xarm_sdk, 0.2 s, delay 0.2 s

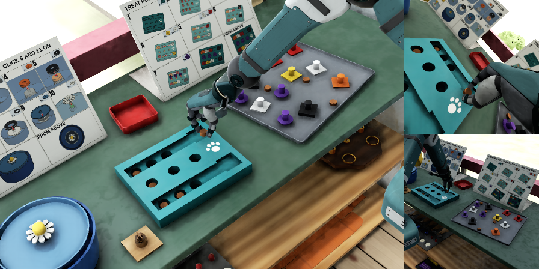R 612 281 896, -2 6 -100, 94 35 0, 8, tips 15 30 124, 15 63 125, 6 44 71. Camera -222 764 1785, 63 -36 -68, -57 -82 -9
arm.set_servo_cartesian([611.8, 280.7, 895.6, -180.0, -3.7, 110.3])
arm.set_gripper_position(73)
arm.move_thumb(15.3, 30.2, 123.9)
arm.move_index(15.2, 63.1, 125.2)
arm.move_middle(6.5, 43.9, 70.5)

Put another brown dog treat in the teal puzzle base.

arm.set_servo_cartesian([586.4, 376.9, 892.9, -180.2, -4.0, 118.5])
arm.set_gripper_position(44)
arm.move_thumb(15.2, 32.7, 123.3)
arm.move_index(15.2, 60.4, 124.6)
arm.move_middle(6.4, 43.7, 71.0)
